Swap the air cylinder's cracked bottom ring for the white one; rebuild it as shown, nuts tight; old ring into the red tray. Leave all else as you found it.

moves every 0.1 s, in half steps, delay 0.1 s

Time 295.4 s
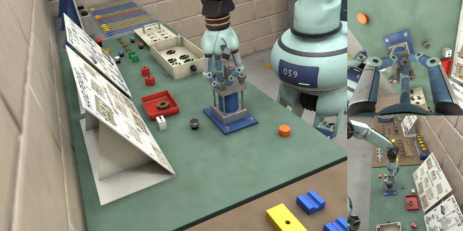C533 R515603431500600500410500544020t500483646i515508646m484510646e567487477

R500500500500416500500i502501500
R500500500500396500500
R500500500500392500500t500498500i503502500
R500500500500394500500
R500500500500400500500t500503501i496498500m503498501
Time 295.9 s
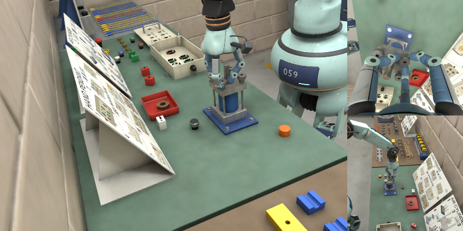C533 R515602431500600500402500478027t500479646i518510646m481511646e567487477

R500500500500436500500t500503501i496498500
R500500500500476500500t500504500i496498500m503498500
Rt500499500i495498500m501500500
R499500499500506500500t500501499i499500499m502499499
R499500499500544500500t500506497i493496496m508495496
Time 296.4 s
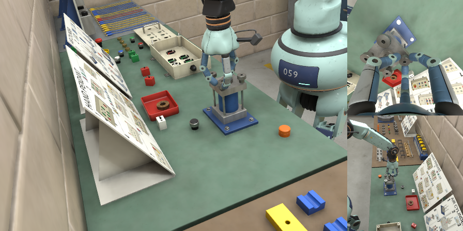C533 R515602431500600500424500435023t500480647i516509647m482510647e567487477

R500502500500586500500t500511496i489494494m513493494
R500500500500606500500t500511496i489494494m513492493
R500500500500608500500t500511496i488493494m513490493
R500500500500608500500t500512495i486492493m514488492
R501500499500598500500t500509496i489494494m512490494
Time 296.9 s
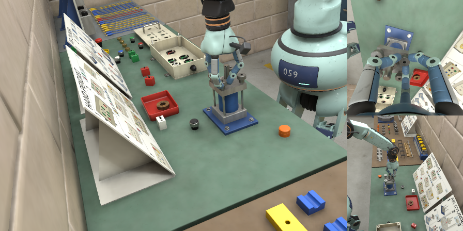C533 R515603431500600500400500503019t500482646i514508646m484511646e567487477

R501500499500566500500t500503499i496498498m504497498
R501500499500518500500t500498500i501500500m499501500
R501500499500460500500t500496500i503501500m497501500
R501500499500414500500t500496500i503501500m497501500
R500500500500394500500
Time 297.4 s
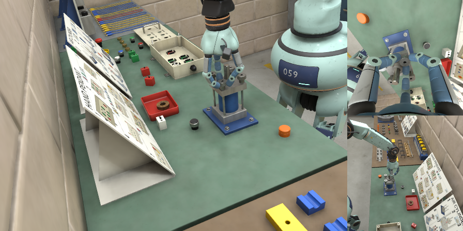C533 R515603431500600500407500537023t500480646i516509646m482512647e567487477

R500500500500390500500
R500500500500392500500t500499500i502502500m499500500
R500500500500402500500t500504500i496498500m504496500
R500500500500438500500i496498500
R500500500500476500500t500504500m504496500
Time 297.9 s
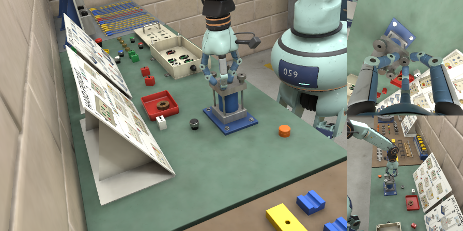C533 R515603431500600500417500444027t500478646i518510646m481512647e567487477

R500500500500494500500t500499500i496498500m501499499
R500500500500506500500t500503499i497498499m505497498
R500500500500546500500t500508496i491495495m511494494
R500500500500586500500t500513494i486492491m517490491
R500500500500604500500t500513494i484492491m517489490
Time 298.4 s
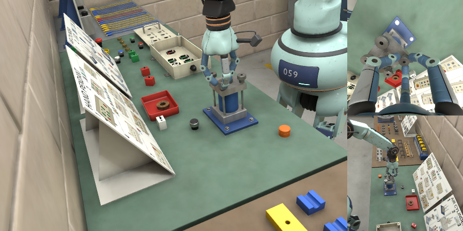C533 R515603431500600500415500447021t500481646i514508647m484511647e567487477

R500500500500608500500m516488491
R501500501500608500500i486492492m515487491
R503498500500600500500
R503498500500560500500i485492492
R503500500500522500500
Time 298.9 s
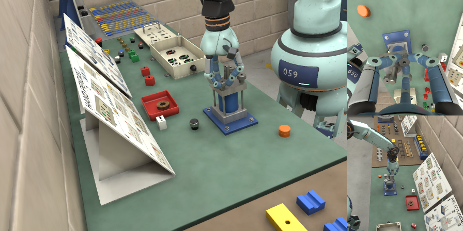C533 R515603431500600500408500539019t500482646i514508646m485511646e567487477

R503500500500504500500
Ri485492491m514486491
Rt500509497i488494494m511490494
Rt500503499i496498498m504496498
Rt500499500i501500500m499501500
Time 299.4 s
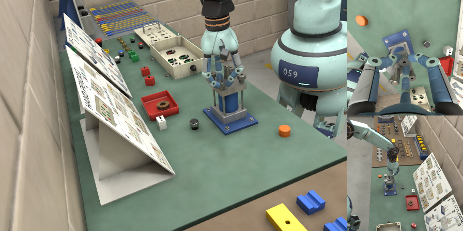C533 R515603431500600500413500548020t500482646i514508646m485511647e567487477

Rt500497500i503501500m497502500
R501496499t500495500i504502500m496502500
R501482499
R500466500t500499500
R500458500t500499500i503502500m498500500
R499458501m499499500
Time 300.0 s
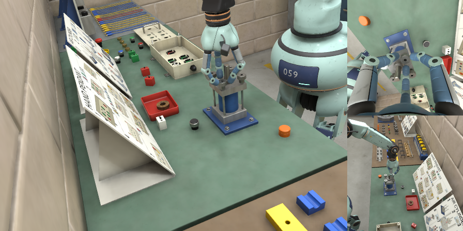C533 R515599431500600500412500548029t500477646i518511646m481514647e569486478

R496458504
R490462507t500494500i506503500m495501499
R480472514500502500500t500482500i516509500m485507499
R471484522t500471500i525514500m475513500
R465494524t500465500i531518500m468518500
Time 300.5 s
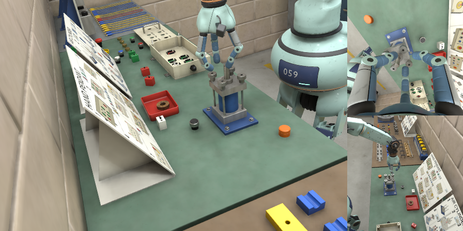C533 R513589433500600500413500548043t500470646i525515647m475515646e571484482

R464500526t500471500i526515500m473516500
R464504526
R465504527500502500500
R467508526
R465510524m499500500
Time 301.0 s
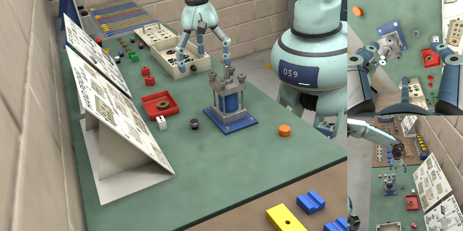C533 R503588440500600500413500549120t500432647i558534647m441534647e567485483

R465512524
R468516525500502500500
R470520523
R471520519
R483514511
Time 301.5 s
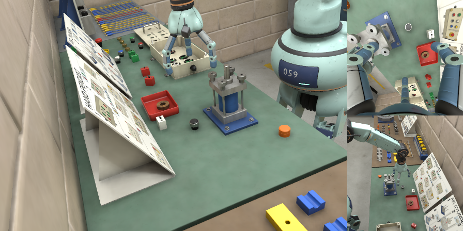C533 R495592447501600499414501550121t500431647i559534647m440534647e561488484

R496506504
hold
hold
hold
hold
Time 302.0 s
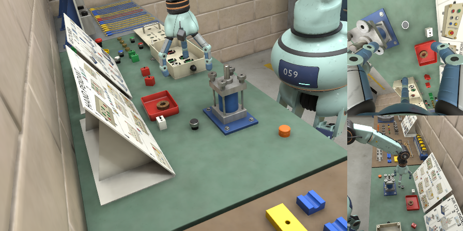C533 R492594448500600500414500550121t500431647i559534647m440534647e559489484

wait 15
R500502500
R496516501
R493532504
R496540504
R499538501
R500522500
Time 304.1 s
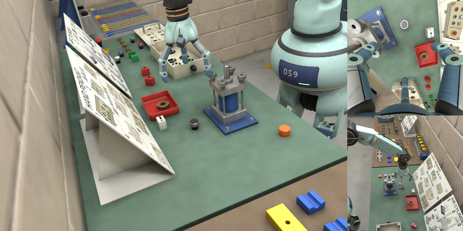C533 R491600449500600500414501550121t500431647i559534647m440534647e557491483

hold
hold
R500498517
R500498533
R500500533
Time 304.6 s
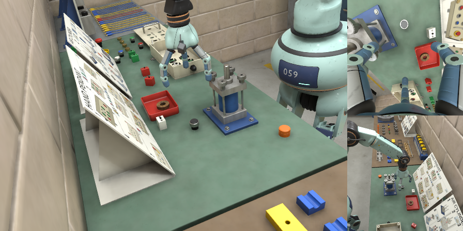C533 R491602450500600500414500550121t500431647i559534647m440534647e556492483

R502502528
R510502529
R516500523t500495499
R519500515501498501500t500494499
R522500509t500493499
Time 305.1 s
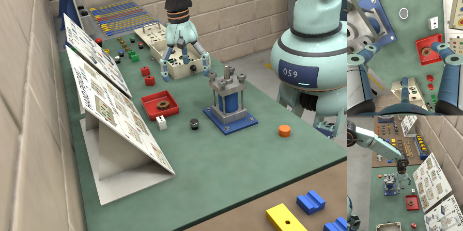C533 R492602457500600499414501551118t500436647i559534647m440534647e557490487

R525500501t500491499
R527500494t500489498
R523500487t500488498
R518500478t500487498
R511500473t500491498
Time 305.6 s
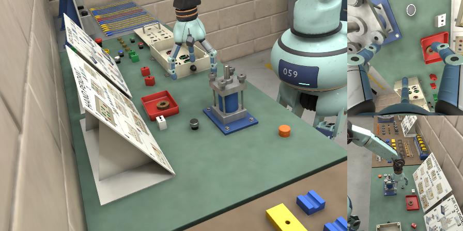C533 R498602458500600500414500550120t500432647i559534647m440534647e560487487

R504500475
R496500479t500504501
R492500483t500506501
R486502485t500506501
R482500490
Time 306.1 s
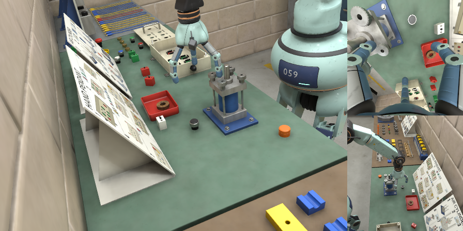C533 R498602452500600500414500551124t500428646i559534647m440534647e560488485

R477500497t500503501
R476500504t500504501
R480502511
R483500516t500507501
R488500522
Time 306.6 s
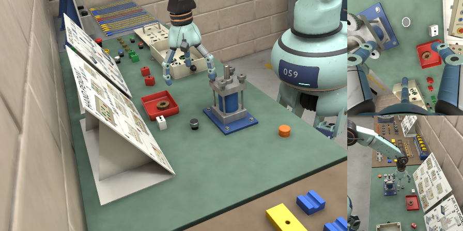C533 R493602451500600500414500551124t500427646i559534647m440534647e557491484

R496500528t500508502
R506502530t500505501
R513502529
R516500517t500498500
R520500509t500497499
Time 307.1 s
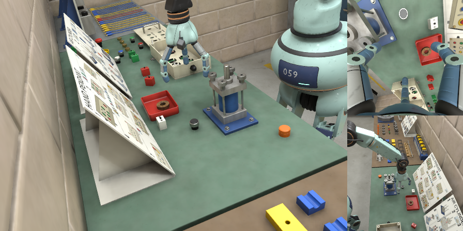C533 R492603457500600499414500552118t500436648i559534647m440534647e557490486

R523500503t500495499
R524500499t500492499
R523500489t500489499
R522500482t500488498
R513500476t500488498
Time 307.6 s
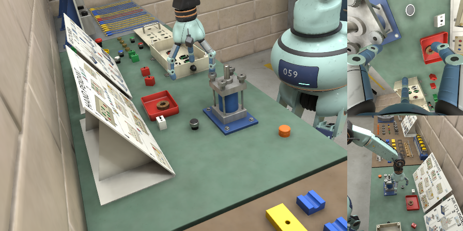C533 R497603458500600500414500551117t500438648i559534647m440534647e560487487

R505500473t500490498
R498500474
R494500479t500502500
R488500484t500505501
R482500490
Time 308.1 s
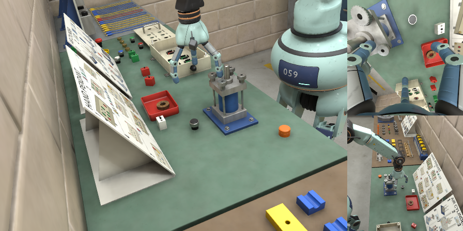C533 R498602452500600500414500551125t500426646i559534647m440534647e560488485

R479500495
R477500502t500503501
R479502509t500505501
R481500515
R485500522t500508501
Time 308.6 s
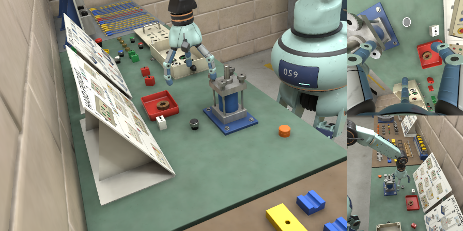C533 R493603451500600500414500551125t500426646i559534647m440534647e557490484

R492500527t500509501
R503502530t500508501
R512502530
R518500522
R519500512t500498500
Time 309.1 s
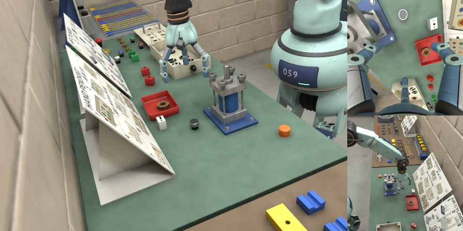C533 R492603457500600500415500552118t500436647i559534647m440534647e557490486

R521502505t500496500
R521500499t500493499
R523498492t500491499
R522500485t500489498
R515500478t500487498
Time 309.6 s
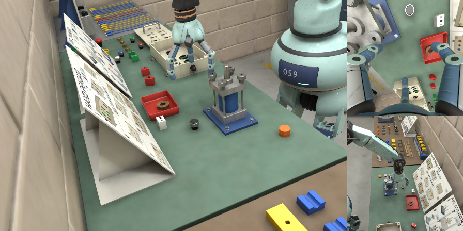C533 R497603458500600500414500551116t500439648i559534647m440534647e560487487

R508500473t500488498
R499500473t500493499
R495500477t500499500
R489500483t500504501
R483500488t500506501
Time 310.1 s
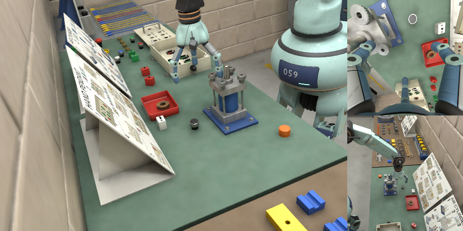C533 R498603452500600500414500551125t500425646i559534647m440534647e560488485

R479500492
R477500499
R479500506t500504501
R480500514t500505501
R484500521t500507501
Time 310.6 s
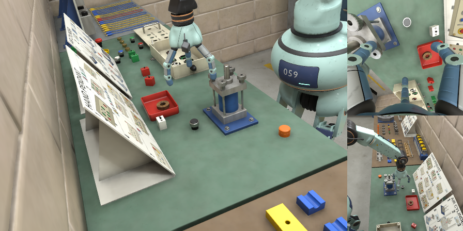C533 R494603451500600500414500551124t500426646i559534647m440534647e557490484

R491502525t500508501
R501502530t500508501
R509502530
R516502523
R517498515t500498500
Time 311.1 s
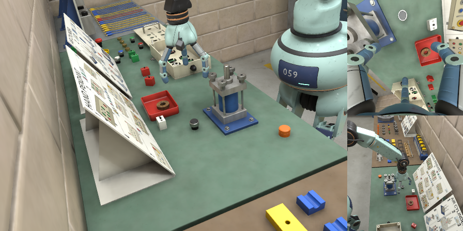C533 R491603456500600500415500552118t500436647i559534647m440534647e556490486

Rt500496500
R504500502t500494500
Rt500493499
Rt500492499
R503500500t500491498
R514500509t500490498
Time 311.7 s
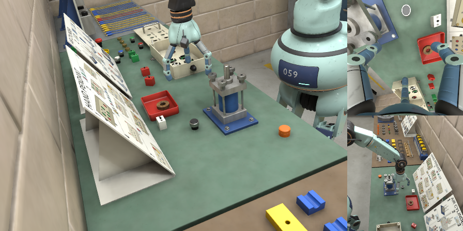C533 R493603458500600500414500551117t500437648i559534647m440534647e558489487

R526500519t500489498
R531498521t500493499
R529498519t500501500
R529500514t500504501
R535500508
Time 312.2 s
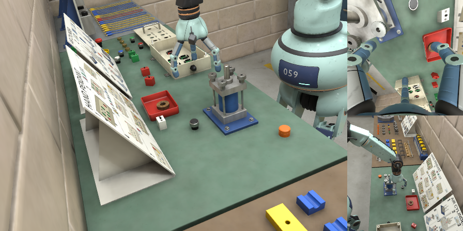C533 R499602462499600500414500551124t500427646i559534647m440534647e562486489

R535500502
R535500500t500501500
R530500499
R528500498
R527502494t500492499
